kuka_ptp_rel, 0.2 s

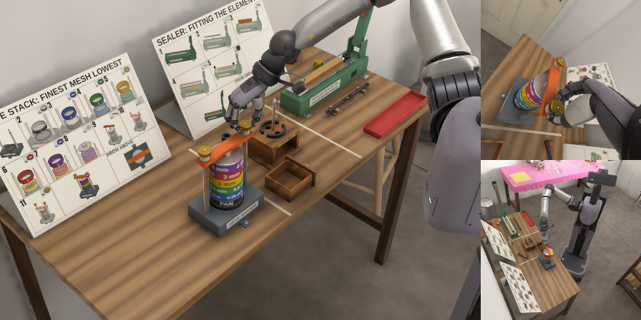R joints 161 55 -2 111 127 22 164, 476 -280 233, -1 -1 -100, 90 44 -1, 24, tips 12 20 105, 20 56 105, 5 57 105, -8 36 47. Torso joints 818. Base. Camera 396 790 1054, 6 -75 -65, -100 -9 1

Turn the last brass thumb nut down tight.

PTP_REL {A1 -1.11, A2 -9.13, A3 -3.83, A4 2.20, A5 11.48, A6 -7.14, A7 0.00}
GRIP(27.1)
SET_thumb({thumb_x 0.3, thumb_y -6.0, thumb_z 0.7})
SET_index({index_x 0.0, index_y 3.8, index_z 0.1})
SET_middle({middle_x 0.0, middle_y 4.3, middle_z 0.4})
SET_ring({ring_x 0.0, ring_y -1.0, ring_z 0.0})
